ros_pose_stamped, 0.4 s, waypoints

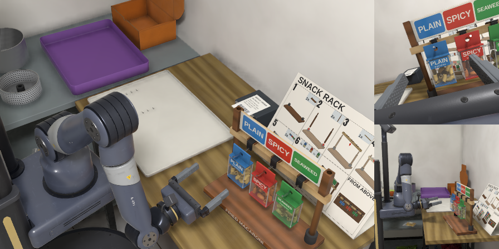R 283 -363 171, 98 -6 16, -6 -100 0, 110. Base. Camera -328 -943 1121, 50 55 -67, 74 -68 0
pose: {position: {x: 0.2828, y: -0.3629, z: 0.1706}, orientation: {x: 0.646, y: -0.022, z: 0.763, w: 0.022}}
gripper: {position: 0.1100}
base: {forward: 0.0000, left: 0.0000, turn_left: 0.000}

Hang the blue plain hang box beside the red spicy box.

pose: {position: {x: 0.2785, y: -0.3617, z: 0.1726}, orientation: {x: 0.645, y: -0.020, z: 0.764, w: 0.020}}
